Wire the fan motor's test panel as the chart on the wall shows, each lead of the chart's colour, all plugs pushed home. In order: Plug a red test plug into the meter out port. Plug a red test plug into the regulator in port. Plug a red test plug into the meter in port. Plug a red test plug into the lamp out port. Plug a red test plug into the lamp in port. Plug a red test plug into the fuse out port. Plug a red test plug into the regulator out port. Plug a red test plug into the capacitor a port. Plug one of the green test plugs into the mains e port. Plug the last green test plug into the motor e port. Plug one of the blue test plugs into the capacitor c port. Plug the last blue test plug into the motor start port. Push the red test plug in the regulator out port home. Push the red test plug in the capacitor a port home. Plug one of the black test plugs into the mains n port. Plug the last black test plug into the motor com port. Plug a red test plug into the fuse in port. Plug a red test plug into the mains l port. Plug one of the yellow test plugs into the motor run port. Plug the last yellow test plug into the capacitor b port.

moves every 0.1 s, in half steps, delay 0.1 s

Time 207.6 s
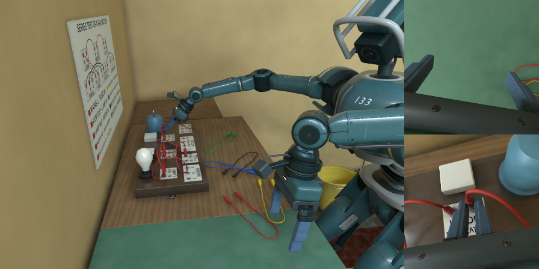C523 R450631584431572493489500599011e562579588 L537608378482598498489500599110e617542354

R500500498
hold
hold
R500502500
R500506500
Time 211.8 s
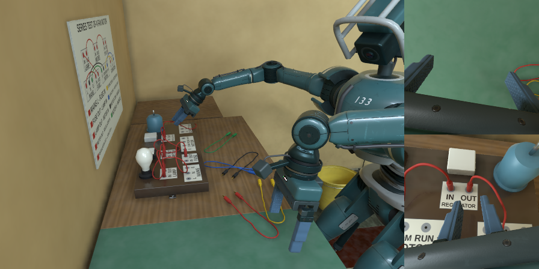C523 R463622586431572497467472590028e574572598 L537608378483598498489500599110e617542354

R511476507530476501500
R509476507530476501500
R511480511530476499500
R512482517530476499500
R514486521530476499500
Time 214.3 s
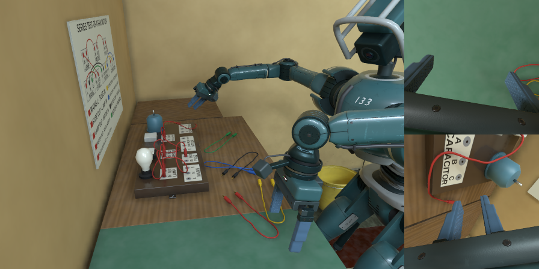C523 R482613611432571518435452441028e594573608 L537608378482598498489500599110e617542354

R517504524529476493500
R516506520529476491500
R514506521529476491500
R514512519529476491500
R512518517529476491500
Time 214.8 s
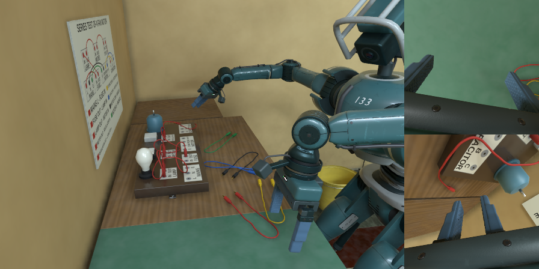C523 R486614617432570522448476418028e598575609 L537608378483598498489500599110e617542354

R509522513529476491500
R505522510529478491500
R503516506517486494500
hold
R500500500500500500500
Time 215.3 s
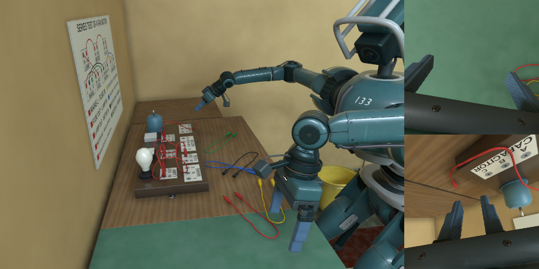C523 R488619620433569526464500407028e599576610 L537608378483598498489500599110e617543354

hold
B500499500
B500495500
B500489500
B500481500
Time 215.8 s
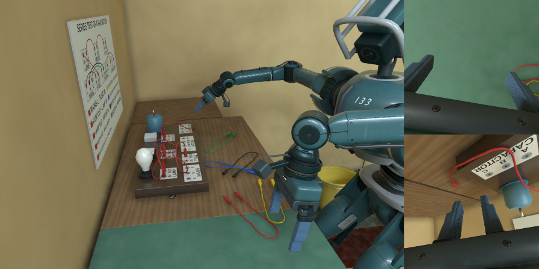C523 R488619620433569526464500407028e599576611 L537608378482598498489500599110e617543355

B500474500
B500469500
B501467500
B501468500
B500471500
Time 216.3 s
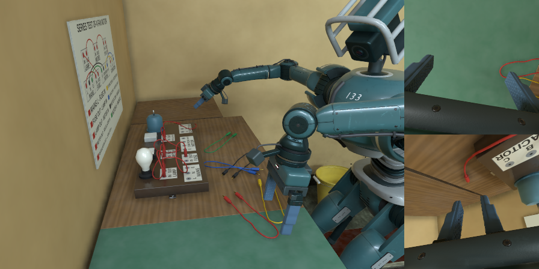C523 R486619634433569526464500407028e598576624 L535608392482598498489500599110e615543368

B500477501
B500484501
B500493500
hold
hold
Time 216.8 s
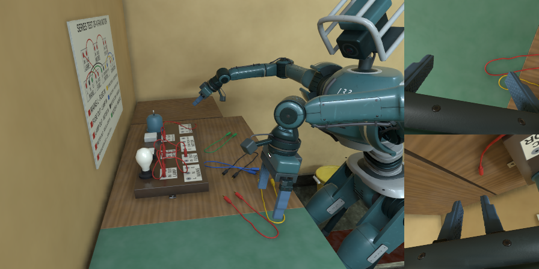C523 R485619644433570526464500407028e596576634 L534608403483598498489500599110e614542379

hold
hold
hold
hold
R476514498
R451528497
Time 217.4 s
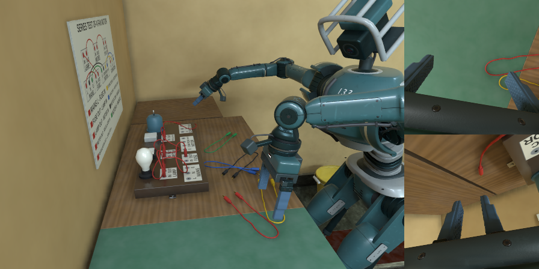C523 R485619644433569526464500407028e596576634 L534608402482598498489500599110e614542378

R435542493
R435546495
R451544495
R472540497
R490524499
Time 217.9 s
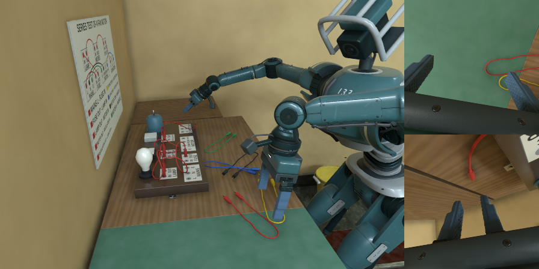C523 R471629643433570526464500407028e581575628 L534608402483598498489500599110e614542378

hold
R500500500
hold
R496504502
R479522508500502500500
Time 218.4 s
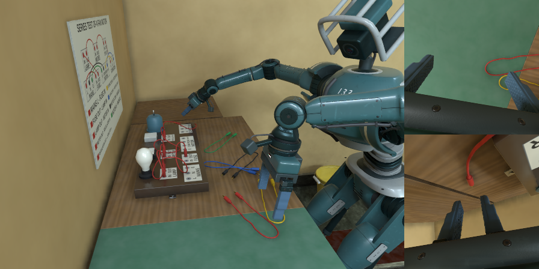C523 R469632643433570526464500407028e579575627 L534608402482598498489500599110e614542378

R459544514
R455554515502502500500
R465552512
R479542508
R489534507
